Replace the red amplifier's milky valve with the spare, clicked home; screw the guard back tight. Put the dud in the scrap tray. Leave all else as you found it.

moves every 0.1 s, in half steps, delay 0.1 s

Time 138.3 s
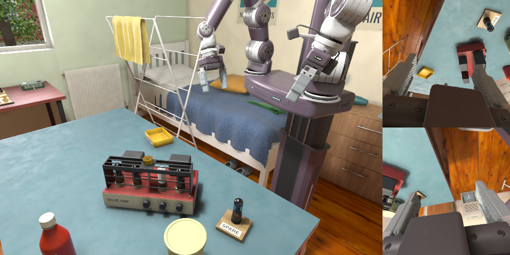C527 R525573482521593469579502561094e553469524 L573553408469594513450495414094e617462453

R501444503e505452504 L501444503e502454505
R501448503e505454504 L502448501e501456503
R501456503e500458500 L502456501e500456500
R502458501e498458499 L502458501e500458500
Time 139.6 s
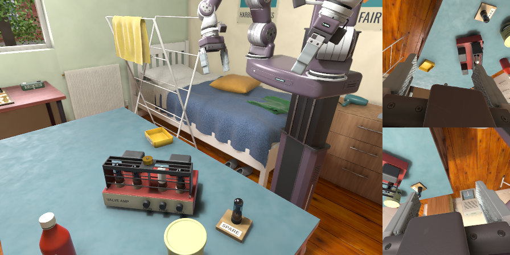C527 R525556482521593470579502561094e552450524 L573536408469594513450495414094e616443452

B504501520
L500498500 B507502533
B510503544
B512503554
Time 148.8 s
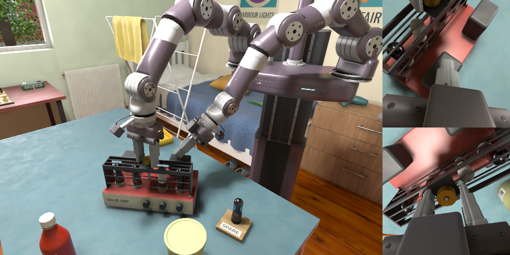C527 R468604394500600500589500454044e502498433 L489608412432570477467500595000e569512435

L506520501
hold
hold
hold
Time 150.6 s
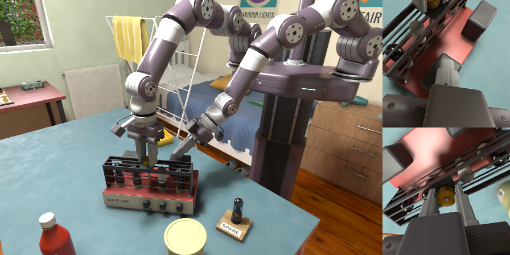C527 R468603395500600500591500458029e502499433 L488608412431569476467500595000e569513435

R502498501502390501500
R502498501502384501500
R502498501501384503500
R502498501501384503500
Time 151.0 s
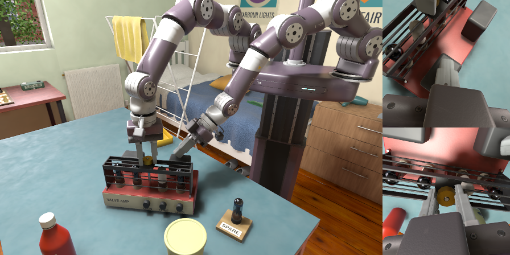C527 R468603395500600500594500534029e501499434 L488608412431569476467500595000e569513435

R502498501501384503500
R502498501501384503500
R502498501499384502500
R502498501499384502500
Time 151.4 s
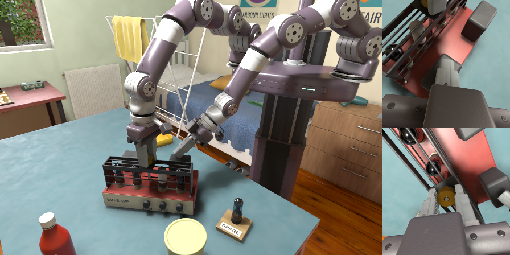C527 R468603395500600500538500593029e501499434 L488608412431569476467500595000e569513435

R502498501499384502500
R502498501499384502500
R502498501499384502500
R502498501499384502500
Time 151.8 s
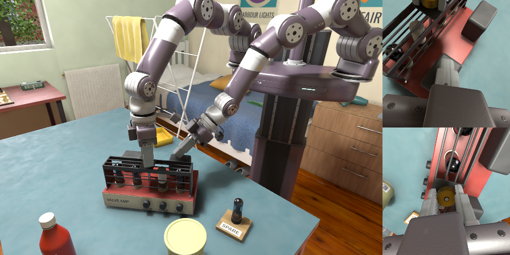C527 R468603395500600500457500590029e502499434 L488608412431569476467500595000e569513435

R504498502499386502500
R504498502500386500500
R504498502502384501500
R502498501502384501500
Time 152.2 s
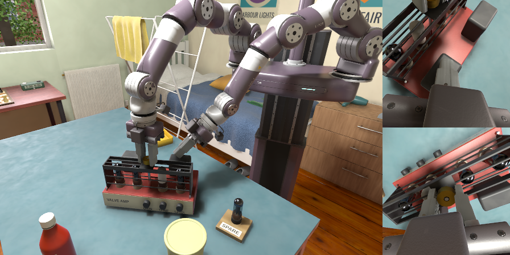C527 R468603394500600500404500529029e502499434 L488608412431569476467500595000e569513435

R502498501502384501500
R502498501501384503500
R502498501501384503500
R502498501501386503500
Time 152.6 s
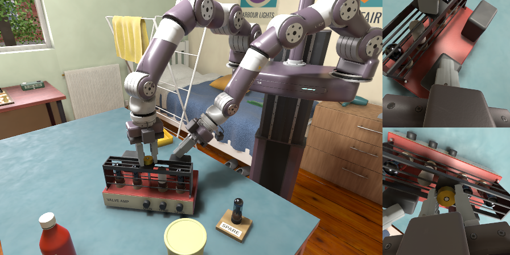C527 R468603394501600500414501449029e502499434 L488608412431569476467500595000e569513435

R502498501499384502500
R502498501499384502500
R502498501499384502500
R502498501499386502500
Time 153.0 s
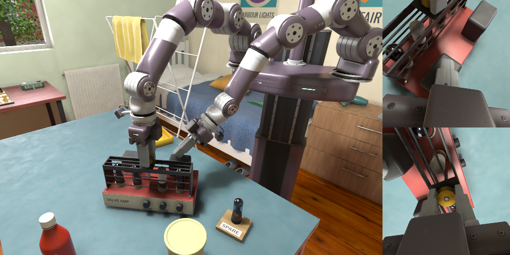C527 R468603395501600501480501402029e502499434 L488608412431569476467500595000e569513435

R502498501499386502500
R502498501499392502500
R502498501499430502500
R502498501499472502500
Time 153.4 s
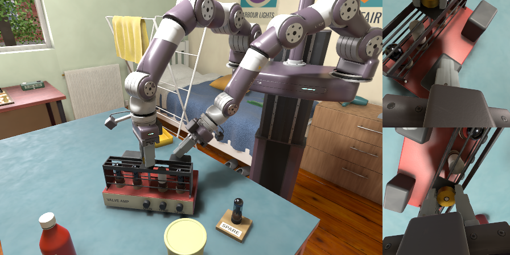C527 R468603395500600501554500416029e502499434 L488608412431569476467500595000e569513435

hold
hold
R502498501500500500510
hold
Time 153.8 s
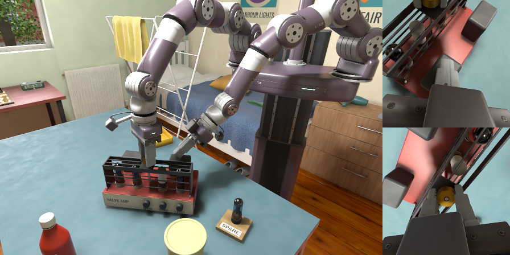C527 R468603395500600500559500419030e502499434 L488608412431569476467500595000e569513435

hold
hold
R500500500500508500500
R500500500498546499500
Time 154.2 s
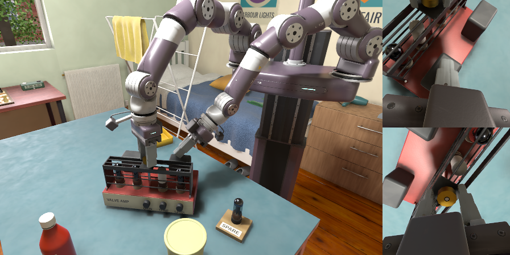C527 R468603395500600500558500419039e502499434 L488608412431569476467500595000e569513435

R502498501498588499500
R502498501500612500500
R503498499500616500500
R503498499500616500500
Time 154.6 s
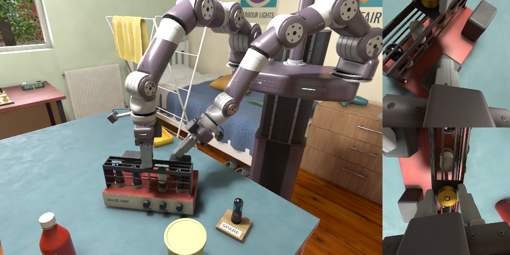C527 R468603395500600500500500400039e502499434 L488608412431569476467500595000e569513435

R503498499500614500500
R502500501498614499500
R502500501498616499500
R502498501501616498500
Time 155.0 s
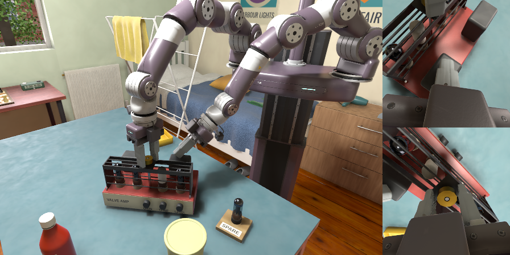C527 R468603395500600500426500432039e502499434 L488608412431569476467500595000e569513435

R502498501501616498500
R500498500500616500500
R500498500500614500500
R503498499498614499500
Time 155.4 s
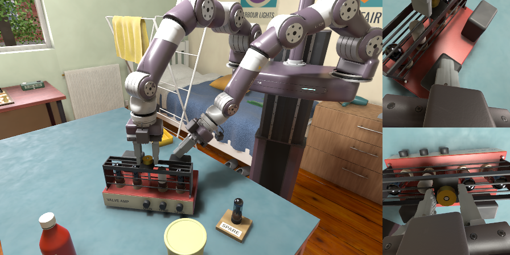C527 R468603395500600500400500509039e502499434 L488608412431569476467500595000e569513435

R502498501498616499500
R502498501500616500500
R502498501500616500500
R503500499498616499500
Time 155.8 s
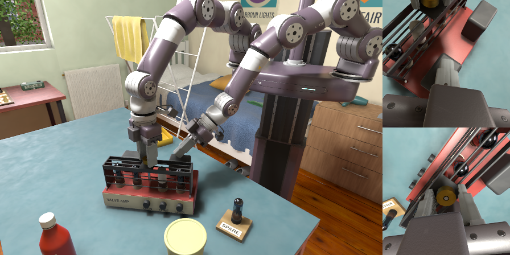C527 R468603395500600500440500580039e502499434 L488608412431569476467500595000e569513435

R503500499498616499500
R502498501500614500500
R502498501500614500500
R502498501498616499500
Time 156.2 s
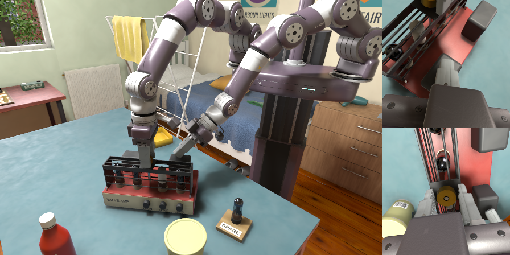C527 R468603395500600500518500598039e502499434 L488608412431569476467500595000e569513435

R502500501498616499500
R502500501498616499500
R502500501500616500500
R500498500500614500500
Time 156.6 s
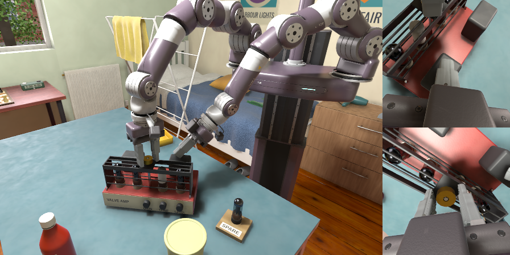C527 R468603395500600500585500552039e502499434 L488608412431569476467500595000e569513435

R501498498498614499500
R503498499498616499500
R502498501500608500500
R502498501500568500500
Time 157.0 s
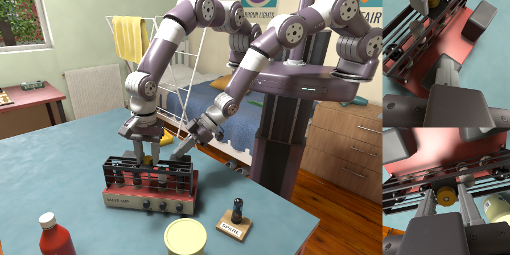C527 R468603395500600500596500473039e502499434 L488608412431569476467500595000e569513435

R502498501500528500500
hold
hold
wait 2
R500500500
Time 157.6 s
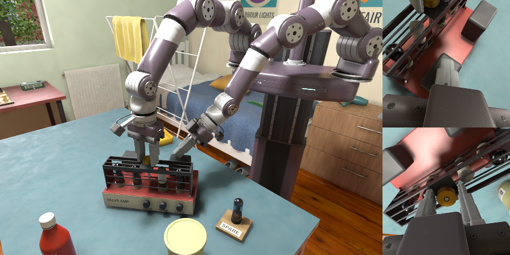C527 R468603395500600500588500453039e502499434 L488608412431569476467500595000e569513435

hold
hold
hold
R503500499500500500475
hold
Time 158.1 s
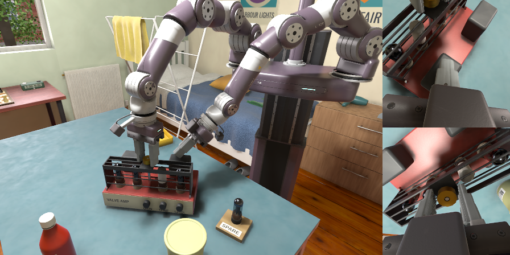C527 R468603395500600500588500453039e502500434 L488608412431569476467500595000e569513435

hold
hold
R502500501500474500500
R502500501500430500500
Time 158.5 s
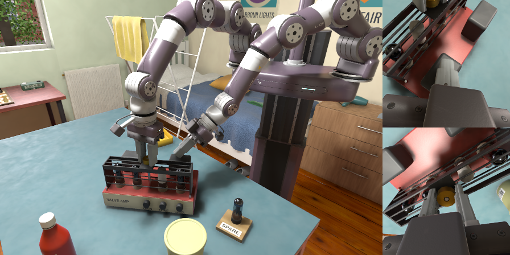C527 R468603395500600500589500455029e502500434 L488608412432569476467500595000e569513435

R502498501500398500500
R502498501500388500500
R502498501502384501500
R502498501501384503500
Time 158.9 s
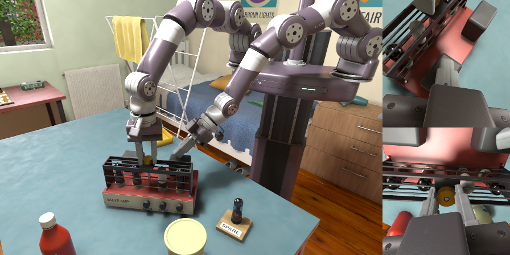C527 R468603395500600500597500524029e502500434 L488608412431569476467500595000e569513435

R502498501499384502500
R502498501499384502500
R502498501499384502500
R502498501499386502500
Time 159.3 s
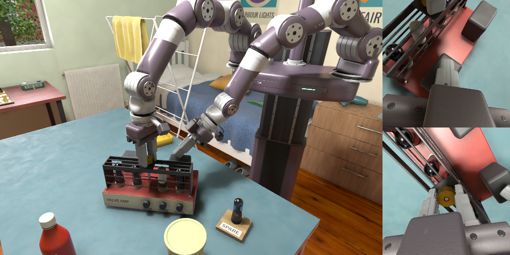C527 R468603395501600500547500588029e502500434 L488608412431569476467500595000e569513435

R502498501499386502500
R502498501499384502500
R502498501499384502500
R502498501499384502500
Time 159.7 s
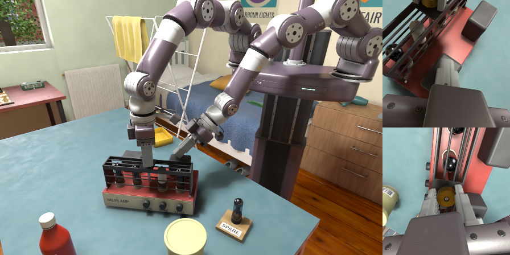C527 R468603395501600500467500594029e502500434 L488608412431569476467500595000e569513435

R502498501499384502500
R502498501499384502500
R502498501499386502500
R502498501499384502500
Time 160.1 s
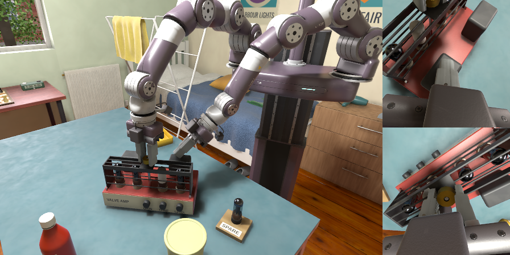C527 R468603394500600500408500539029e502500434 L488608412431569476467500595000e569513435

R502498501499384502500
R502498501499384502500
R502498501501386503500
R502498501501384503500
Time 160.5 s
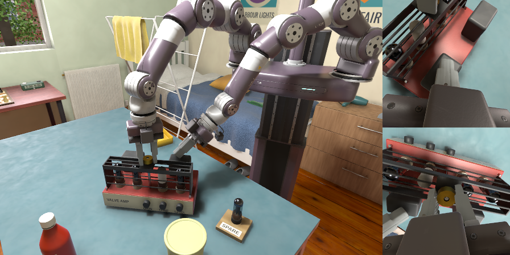C527 R468603394501600500409501458029e502500434 L488608412431569476467500595000e569513435

R502498501499384502500
R502498501499384502500
R502498501499386502500
R502498501499384502500
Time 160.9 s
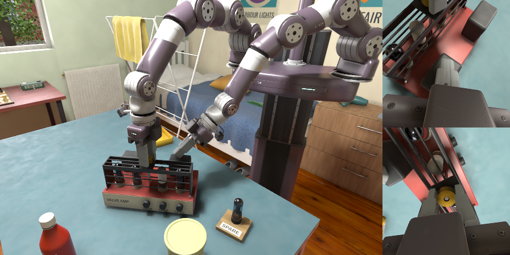C527 R468603395501600500470501405029e502500434 L488608412431569476467500595000e569513435

R502498501499384502500
R502498501499384502500
R502498501499410502500
R502500501499454502500
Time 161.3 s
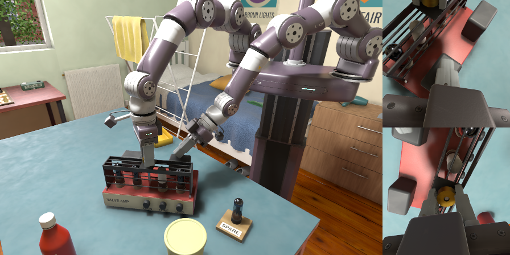C527 R468603395501600501549500413029e502500434 L488608412431569476467500595000e569513435

hold
hold
R502500501500500500510
hold
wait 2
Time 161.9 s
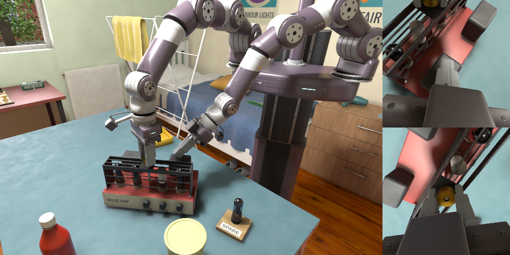C527 R468603395500600501559500419029e502500434 L488608412431569476467500595000e569513435

hold
hold
R501498498499508502500
R501498498498546499500
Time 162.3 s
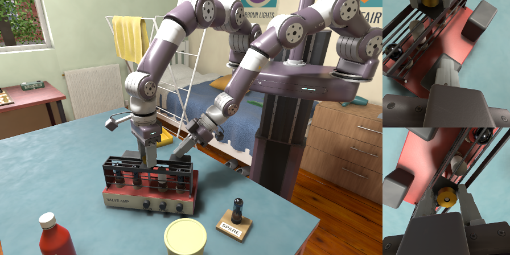C527 R468603395500600501559500419039e502500434 L488608412431569476467500595000e569513435

R502498501498588499500
R502498501500610500500
R502498501500614500500
R500498500500616500500
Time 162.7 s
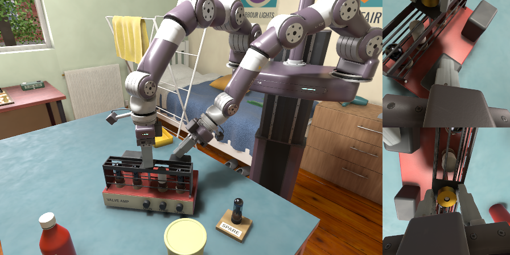C527 R468603395500600500511500401039e502500434 L488608412432569476467500595000e569513435

R500498500500616500500
R502500501501616498500
R504500502498616499500
R502498501498616499500
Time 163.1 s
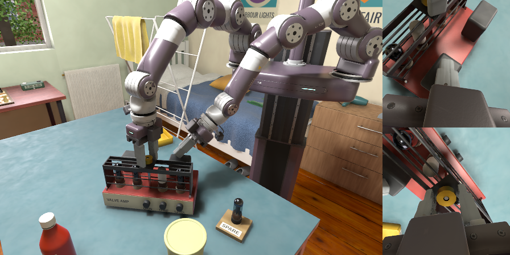C527 R468603395500600500433500425039e502500434 L488608412431569476467500595000e569513435

R503498499500614500500
R503498499501614498500
R502498501500616500500
R500498500498616499500
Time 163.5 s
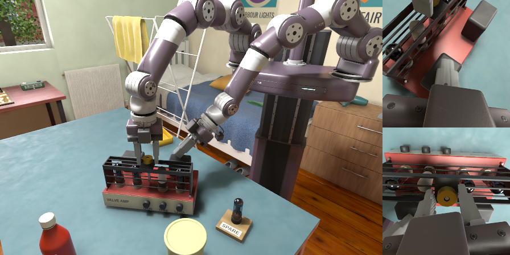C527 R468603395500600500400500498039e502500434 L488608412431569476467500595000e569513435

R502500501498616499500
R502498501500616500500
R502498501500616500500
R501498498498614499500
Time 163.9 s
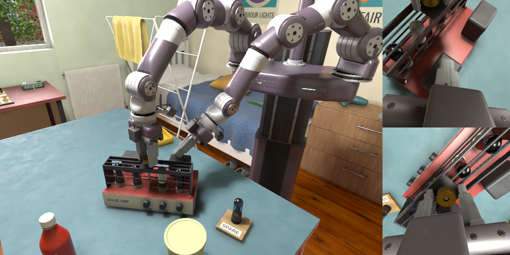C527 R468603395500600500432500573039e502500435 L488608412431569476467500595000e569513435

R501498498498614499500
R502498501498616499500
R502498501500616500500
R502498501500616500500
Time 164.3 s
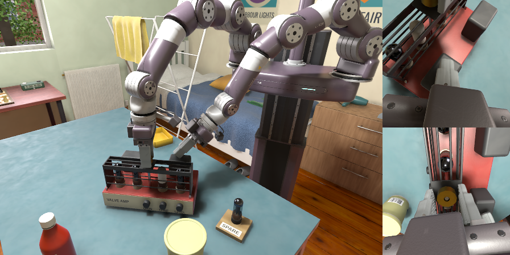C527 R468603395500600500508500600039e502500435 L488608412431569476467500595000e569513435

R503498499498614499500
R502500501498614499500
R502500501498616499500
R502498501500616500500
